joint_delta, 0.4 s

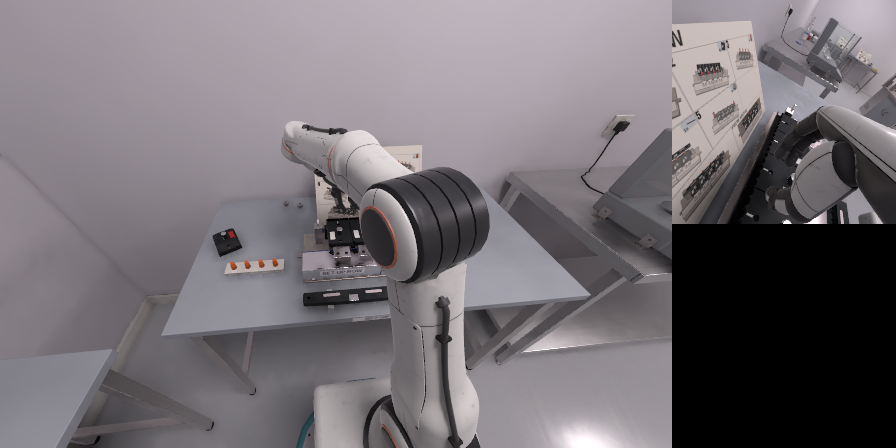R joints -19 17 88 -72 105 88, 623 28 982, 12 -6 -99, -6 -100 5, 43, tips 21 34 177, 34 99 178, 9 99 178, -14 57 94, -30 56 84. Torso joints 383. Base. Head -6 42. Camera 25 148 1457, 74 -8 -67, -10 -99 0

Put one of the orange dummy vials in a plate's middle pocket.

R439387657526307594501t500500500i500499500m500500500r500500500l500500500 B500500500
